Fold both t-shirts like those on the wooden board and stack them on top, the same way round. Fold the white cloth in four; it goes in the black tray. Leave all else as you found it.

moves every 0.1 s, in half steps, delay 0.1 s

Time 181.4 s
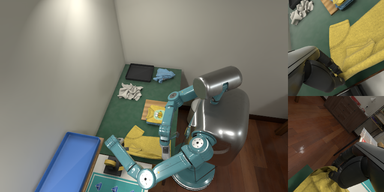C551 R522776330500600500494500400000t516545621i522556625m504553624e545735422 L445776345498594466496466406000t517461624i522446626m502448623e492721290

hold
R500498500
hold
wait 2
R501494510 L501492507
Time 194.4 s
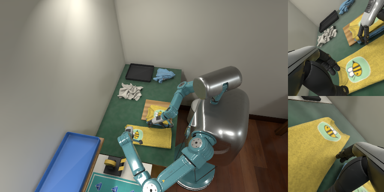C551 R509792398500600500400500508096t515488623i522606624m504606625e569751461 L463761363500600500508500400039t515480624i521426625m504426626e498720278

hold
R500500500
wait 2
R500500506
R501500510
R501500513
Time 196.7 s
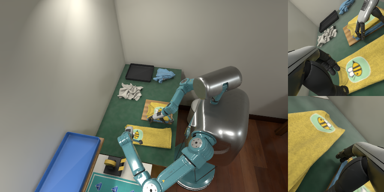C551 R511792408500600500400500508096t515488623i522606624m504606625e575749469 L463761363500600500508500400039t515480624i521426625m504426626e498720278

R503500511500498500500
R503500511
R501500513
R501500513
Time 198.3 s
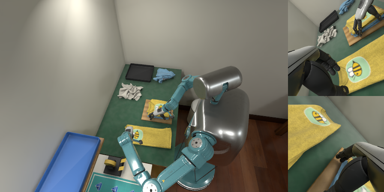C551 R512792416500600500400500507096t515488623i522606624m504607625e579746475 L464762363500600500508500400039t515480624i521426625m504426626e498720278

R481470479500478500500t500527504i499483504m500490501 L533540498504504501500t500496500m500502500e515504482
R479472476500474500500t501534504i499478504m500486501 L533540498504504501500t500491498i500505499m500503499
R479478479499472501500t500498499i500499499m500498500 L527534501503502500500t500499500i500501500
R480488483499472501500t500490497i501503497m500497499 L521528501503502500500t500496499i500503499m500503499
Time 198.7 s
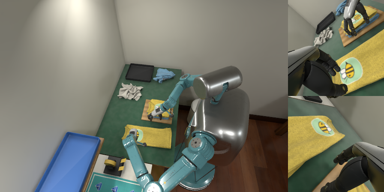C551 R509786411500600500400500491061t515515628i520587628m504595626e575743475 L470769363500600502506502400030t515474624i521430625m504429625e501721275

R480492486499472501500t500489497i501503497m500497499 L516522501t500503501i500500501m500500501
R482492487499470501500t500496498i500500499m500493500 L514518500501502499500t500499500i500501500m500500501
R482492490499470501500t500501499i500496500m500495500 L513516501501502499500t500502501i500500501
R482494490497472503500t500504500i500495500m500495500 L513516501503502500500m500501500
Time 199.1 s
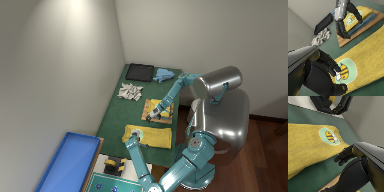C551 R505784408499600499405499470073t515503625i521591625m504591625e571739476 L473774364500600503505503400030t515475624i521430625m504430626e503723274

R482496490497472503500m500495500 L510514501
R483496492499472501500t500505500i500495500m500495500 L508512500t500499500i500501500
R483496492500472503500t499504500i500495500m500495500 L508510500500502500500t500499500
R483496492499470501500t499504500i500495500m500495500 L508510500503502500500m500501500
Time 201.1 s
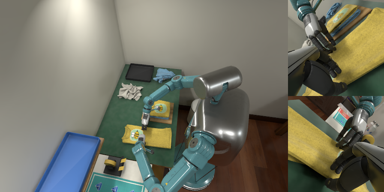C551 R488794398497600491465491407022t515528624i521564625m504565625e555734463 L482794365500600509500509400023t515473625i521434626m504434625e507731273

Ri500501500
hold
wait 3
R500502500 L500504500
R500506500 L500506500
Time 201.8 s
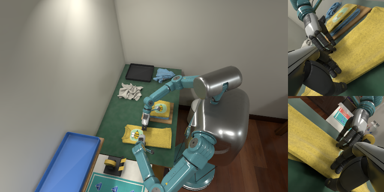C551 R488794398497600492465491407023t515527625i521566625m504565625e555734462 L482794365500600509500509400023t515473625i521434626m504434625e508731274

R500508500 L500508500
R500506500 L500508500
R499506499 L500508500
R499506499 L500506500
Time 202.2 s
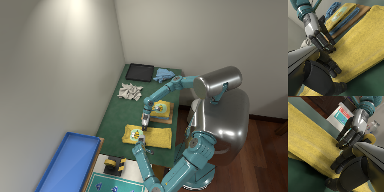C551 R488796398497600492465491407023t515527625i521566625m504565625e555735462 L482796365500600509500509400023t515473625i521434626m504434625e508732274

R500506500 L501506501
R500506500 L501508501
R500508500m500501500 L500508500
L500508500
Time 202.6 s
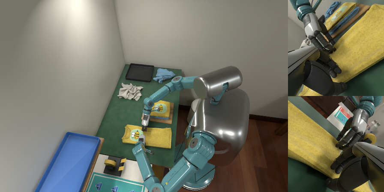C551 R488796398497600491465491407023t515527625i521566625m504565625e555735461 L482797365500600509500509400023t515473625i521434626m504434625e508732274

hold
R500506500
Rt499501500 Li501500500
Lt499499500
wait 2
Rt500503499m500499500 Lt500497499i500502499m500501499
Rt500507498i500497499m500498499 L501506501t500493498i499505499m500502499
Rt501511497i500494498m500497499 Lt500489497i499507498m500503499
Rt501513497i500492498m500496499 Lt501487497i499507498m500504499
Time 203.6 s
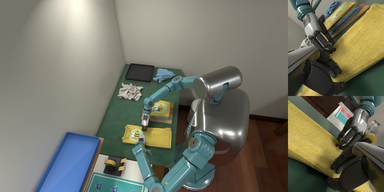C551 R488797398497600492465491407018t515531623i521564625m504565625e555735461 L482797365500600509500509400018t516469624i521437625m504436624e508732274

R500504500t502516495i499489497m500494498 Lt501485496i500510497m500505499
Rt502519492i499486495m500492497 L500504500t501485495i500511497m500506499
R500504500t501513494i499490496m500494498 Lt501490497i500508498
R500506500t501508497i500492498m500496500 L500506500t501495498i499506498
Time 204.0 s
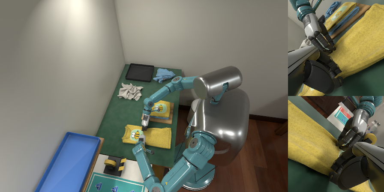C551 R488797397497600491465491407001t516543620i521558623m504560623e555736461 L482797366500600509500509400002t516458621i521442624m504439624e508733275

Rt500504499i500495499m500498500 Lt501498500i499504499m500502500
Rt500502500i500496500m500499501 Lt500500501i500502500
R501508501t500500501i500498500 Lt500502501i500501500m500501500
Rt500498501i500499500m500500501 Lt500502501
Rt500498501i500500501 Lt500502500i500499500
R500508500t500496501i500502501m500501501 L500508500t500503501i500498501m500500501
Rt499495502i500504501m500502501 Li500497501m500498501
R500508500t500500501i500501500m500500501 L500506500t501497500i500499501m500500501
R500506500t500506498i500498499m500499500 Lt501492498i500502500m500501500
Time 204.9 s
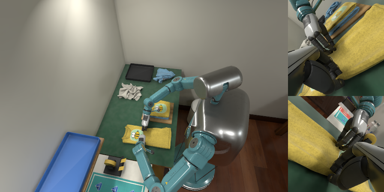C551 R488797397496600491465490407005t516538623i521557624m504559624e555736461 L482797366500600509500509400006t515463623i521443624m504441624e508733275

Lt501490497i500504499m500502500
Rt501510496i500495498m500497499 Lt502486495i500507498m500504499
R500506500t501512496i500493498m500496499 L500506500
R499508499t502520492i500488496m500494498 Lt503481492i499511496m500506498
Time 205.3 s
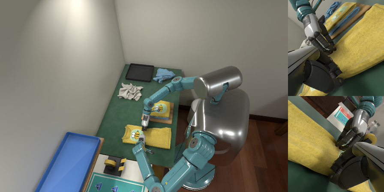C551 R488797397497600491465491407001t516541622i521556624m504558624e555736460 L482797366500600509500509400002t515460623i521444624m504441624e508733275

Rt503525488i499484494m501492497 L500506503t503479491i499512495m500506498
R501506499t504528485i499482492m501491496 Lt504472486i499517492m501509496
R500506497t504529484i499482491 Lt505470484i499518491m501509496
Ri498481491m500491496 Lt505469484i499519491
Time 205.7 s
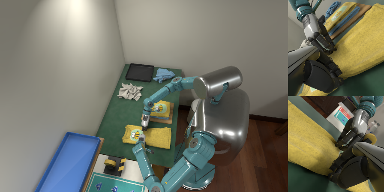C551 R488797397496600491465491407000t516541623i524555624m505556623e554736460 L482797367500600509500509400000t515460623i521445624m504443624e508733275

Rt503529484i494484492 L501506501m500509496
R501508501
Ri498481491 Lm500510496
Lt505469484i499520491
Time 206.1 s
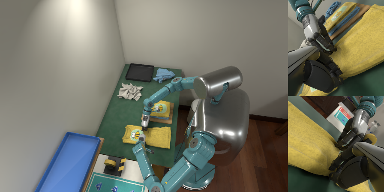C551 R487797396496600491465491407000t515542622i523555624m504555623e554736460 L482797367500600509500509400000t514459623i521445624m504444624e507733275

Rt505529485i496482492
hold
Rm501491497 Li500521490
Rt504530484m501491496 Lt506468483
L499508499m501510495
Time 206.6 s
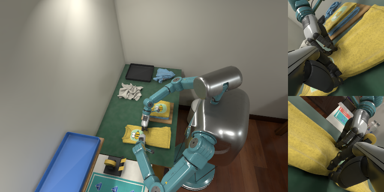C551 R487797396496600491465490407000t516542623i527553624m504555623e554736460 L482797367500600509500509400000t514459623i520445624m504444624e507733275

Rm500490496
R503506500 L501506499
R503500500 L501500499
R503490500t503531484 L501490499497502500500
R501478501503498497500i492483492 L501476499497502500500
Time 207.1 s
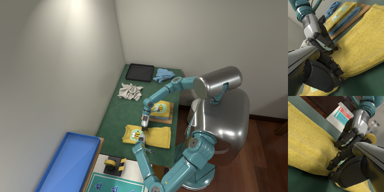C551 R487797396497600491465491407000t516543623i527553624m504554624e554736460 L482797367500600509500509400000t515459623i523445624m505444624e507733275

R501468501m501490495 L500466500497500500500
R500462500503500500500 L500464500497500500500
R499462501503500500500i494481491 L500464500
R499462501503500497500i495480490 L499462499497500500500
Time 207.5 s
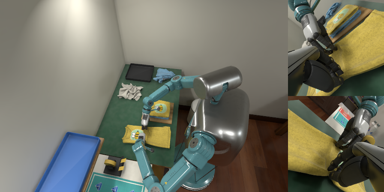C551 R488791397498600493465493407000t515544623i525554625m504555625e553733462 L482791367500600507499507400000t515459623i523445624m505444624e506731275

R500464500503500497500 L499462499496500499500
R500462500 L500462500
R500464500503500500500t506529484 L500464500497502500500
R499466501 L500466500497502500500
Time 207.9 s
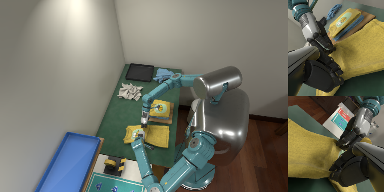C551 R488783397499600495465495406000t513545622i520555625m504555625e552729463 L482783367500600505499505400000t515459623i523445624m505444624e505728274

R500470500503500497500 L500470500497500500500
R500476500 L500476500
R501484499 L499482501499500499500
R500492500 L500492500
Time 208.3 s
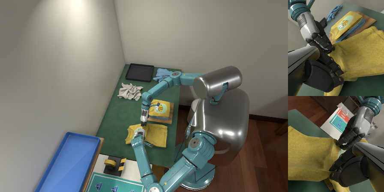C551 R488777397500600497465497406000t513545622i520555625m504555625e551725464 L482776366500600503499503400000t515459623i523445624m505444624e504725274

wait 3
R500500500
hold
R500494500i499478489 L500494500
R500482500e496484504 L500484500
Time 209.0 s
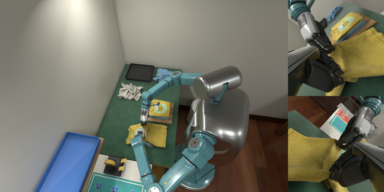C551 R488775397500600497465497406000t513545622i520555625m504555625e550725464 L482775366501600503498503400000t515459623i523445624m505444624e504725274

R500470500501500501500 L500470500499500501500
R500460500 L500458500
R500452500 L500452500
R500450500 L500452500
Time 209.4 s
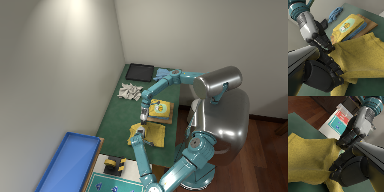C551 R488770397499600497465497406000t514544623i522555625m504555625e550721466 L482770366500600502498502400000t515459623i523445624m505444624e503723274

R500452500 L500452500
R500452500 L500452500
R499452501 L499452501
R501452501501500499500 L499454501499498501500
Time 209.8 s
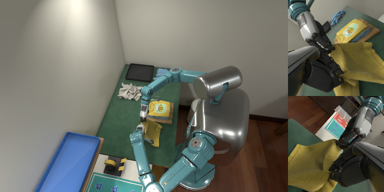C551 R488760397499600497465497406000t514544623i522555625m504555625e549716467 L482760366500600502498502400000t515459623i523445624m505444624e501720274

R501452501 L500452503
R500452503503500500500e494470503 L500452503
R499450504e496468504 L500450506499500499500
R499448510e497466506 L499450510
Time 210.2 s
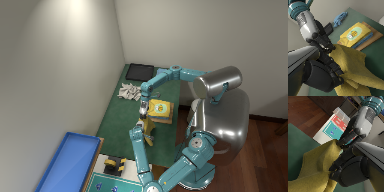C551 R488749397499600499465498406000t514544623i522555625m504555625e548711467 L482750367499600502499502400000t515459623i523445624m505444624e499717275

R499450516 L499450516497498500500
R497452520501502499500 L499452521
R497460523 L499458524
R499468524501502499500 L499468524500498500500
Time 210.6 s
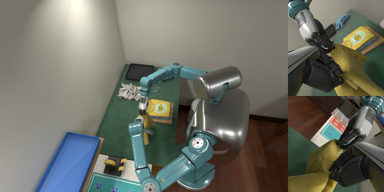C551 R487739400499600499464499407000t514544623i522555625m504555625e547704469 L482739370500600500500500400000t515459623i523445624m505444624e495715280

R500476528 L499476527
R500480534500502500500 L500480534500498500500
R500484542 L502484541
R500486548500502500500 L502486547500498500500
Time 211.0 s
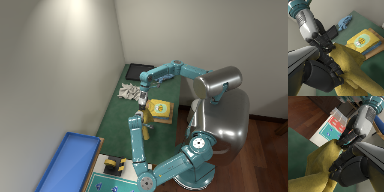C551 R487733406500600500463500407000t514544623i522555625m504555625e549702471 L482733376500600500501500400000t515459623i523445624m505444624e491713287

R500488551 L502486549
R502488552501502499500 L502488552500498500500e482490550
R502490552503504500500 L502492552500496500500
R502494552 L502494552
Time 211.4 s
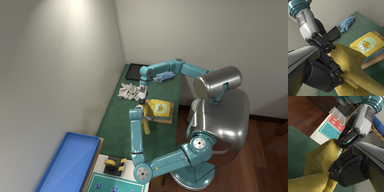C551 R487730416500600500462500407000t514544623i522555625m504555625e552701476 L482731386500600500503500400000t515459623i523445624m505444624e487712298

R502496552500502500500 L502496552
R502498549e520496520 L502498549501498501500
R502500549500502500500 L502500549
R502500549 L502500547
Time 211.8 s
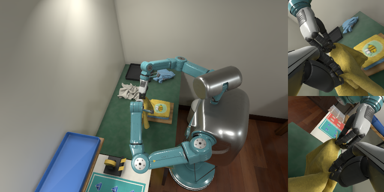C551 R488729427500600500461500408000t514544623i522555625m504555625e556701480 L482730397500600500505500400000t515459623i523445624m505444624e485712308

R500500548500502500500 L502500547500498500500
R500500548 L503500548
R503500548501502499500 L502500549500498500500
R502500549501502499500 L502498549
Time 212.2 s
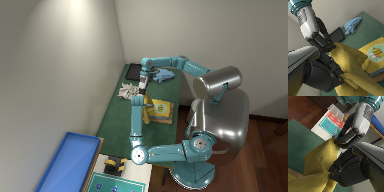C551 R488729437500600500459500409000t514544623i522555625m504555625e559701483 L482730407500600500506500400000t515459623i523445624m505444624e484711318

R502500549500502500500 L502498547501498501500
R503500548500502500500 L502500547
R503500548 L503502548500498500500
R503502548501502501500 L503502548
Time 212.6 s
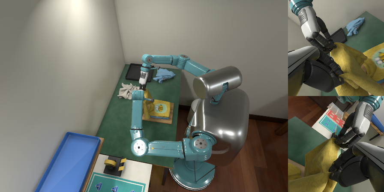C551 R488729448500600500458500409000t514544623i522555625m504555625e562701485 L483730417500600500507500400000t515459623i523445624m505444624e484710327

R502504547 L503502545
R503504542 L503502542
R502504535e506492506 L503504534
R502504527 L503504525
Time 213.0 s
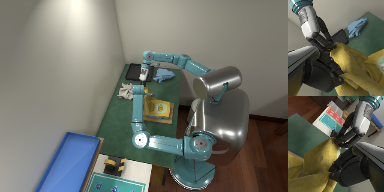C551 R489730457499600500457500410000t514544623i522555625m504555625e564701487 L483730427500600500507500400000t515459623i523445624m505444624e486709337

R500502517 L502502516
R501500507
hold
L500500500
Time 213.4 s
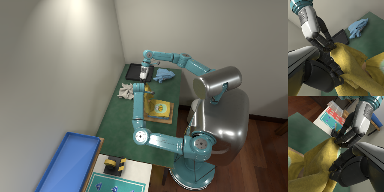C551 R489731461499600500457500409000t514544623i522555625m504555625e564700487 L484731431500600500507500400000t515459623i523445624m505444624e487708340

hold
hold
hold
hold
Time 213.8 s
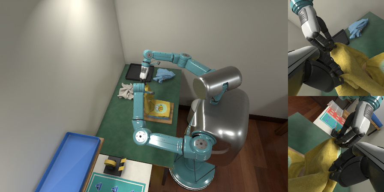C551 R489731461499600500457500410000t514544623i522555625m504555625e565700487 L484731431500600500507500400000t515459623i523445624m505444624e487708340

hold
hold
hold
hold
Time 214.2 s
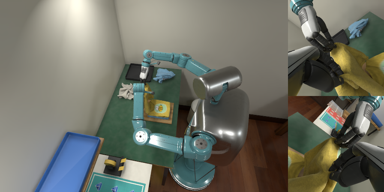C551 R489731461499600500457500410000t514544623i522555625m504555625e565700487 L484731431500600500507500400000t515459623i523445624m505444624e487708340

hold
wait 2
R493500501 L493500501
R484502504499500499500 L483502503
R476506504 L476504504500498500500
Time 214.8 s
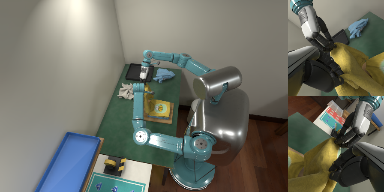C551 R488731461499600500457500410000t514544623i522555625m504555625e564700487 L483731431500600500507500400000t515459623i523445624m505444624e487708340

R473510504 L473508504
R475512506 L473510504
R477514506501502499500 L476514504
R480516503 L480518503
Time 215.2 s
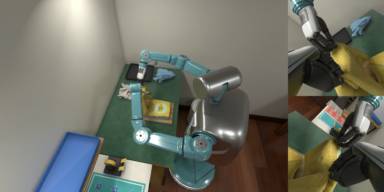C551 R483732462500600500458500409000t514544623i522555625m504555625e559700483 L478732432500600500508500400000t515459623i523445624m505444624e487708341

R484520502 L483520503
R487526504 L486526503
R489530503 L489530503
R492530503 L493530501
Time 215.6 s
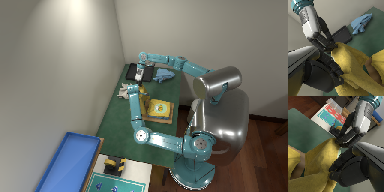C551 R480737463501600500457500410000t514544623i522555625m504555625e556701479 L474736433500600500508500400000t515459623i523445624m505444624e488710342

R496526501 L496524501
R504518499 L503518500
R511512497 L511512497e499502490
R521508496 L520510494
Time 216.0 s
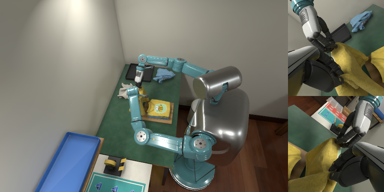C551 R479742463501600500457500410000t514544623i522555625m504555625e555703479 L473742433500600500508500400000t515459623i523445624m505444624e488713341

R528508494 L527508493
R531506494 L532508493
R534506494 L534506494
R534508494 L534508494
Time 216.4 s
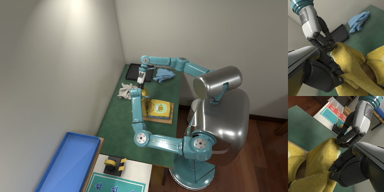C551 R484744462501600500457501410000t514544623i522555625m504555625e561706484 L479744432500600500508500400000t515459623i523445624m505444624e488714339

R534510494 L534510494
R530510496e530504521 L528510494
R527510496 L525510494
R525512494 L525512494
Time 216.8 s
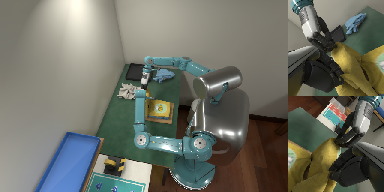C551 R491746461500600500457501410000t514544623i522555625m504555625e568708489 L485745431500600500508500400000t515459623i523445624m505444624e488716337

R525512494 L527514496
R527514496 L527514496
R525514497 L524514496
R524514496 L523516494
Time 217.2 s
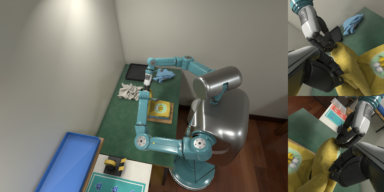C551 R496748460501600500457500410000t514544623i522555625m504555625e573710492 L491748430500600500508500400000t515459623i523445624m505444624e488719336

R524516496 L524516496
R524516496 L524516496
R524516496 L524516496
R521516496 L521516496
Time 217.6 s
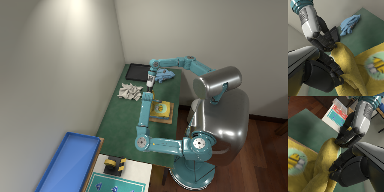C551 R501751459500600500457500410000t514544623i522555625m504555625e578711494 L496751429500600500508500400000t515459623i523445624m505444624e489721335

R520514497 L518516496
R514512497 L514512497
R510510499 L511508497
hold
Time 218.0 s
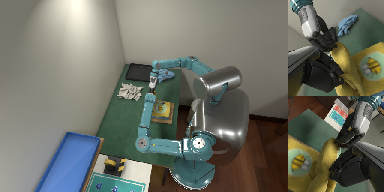C551 R506754458501600500457500410000t514544623i522555625m504555625e582713495 L500755428500600500508500400000t515459623i523445624m505444624e490724334

R503502500
L500500500
hold
hold
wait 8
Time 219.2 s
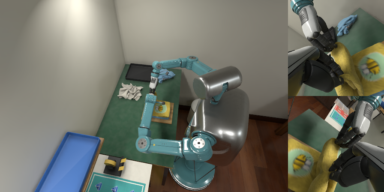C551 R506755458501600500457500410000t514544623i522554625m504555625e582713495 L501755428500600500508500400000t515459623i523445624m505444624e490724334

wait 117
R507504499 L507506499
R514510497 L514510497
R523516497 L523516494
R528518497 L527518493
R531520494 L531520491
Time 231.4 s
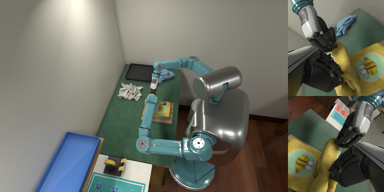C551 R509757457501600500457500410000t514544623i522554625m504555625e585714496 L503757427500600500508500400000t515459623i523445624m505444624e490726334

R533520496499500501500 L532522493e504510496
R530522496 L531522494
R530522496 L530522493
R530522496 L530522493
